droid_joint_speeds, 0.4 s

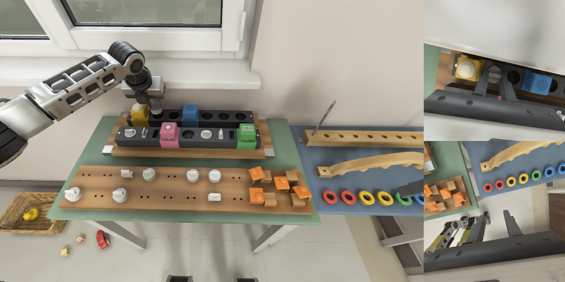R joints 82 110 -88 138 -97 76 -151, 268 -392 207, 17 0 -98, 0 -100 0, 40. L joints 62 33 -63 78 52 -79 39, 592 211 133, 34 1 -94, 1 -100 0, 25. Torso joints 454. Base. Head 2 52. Camera 116 3 540, 62 2 -78, 3 -100 0

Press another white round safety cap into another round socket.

[0.00, 0.00, 0.00, 0.00, 0.00, 0.00, 0.00, 0.64, -0.02, 0.01, 0.01, 0.01, -0.01, 0.00, 0.00, 1.00, 0.000, 0.000, 0.000, 0.000, 0.00, 0.00]
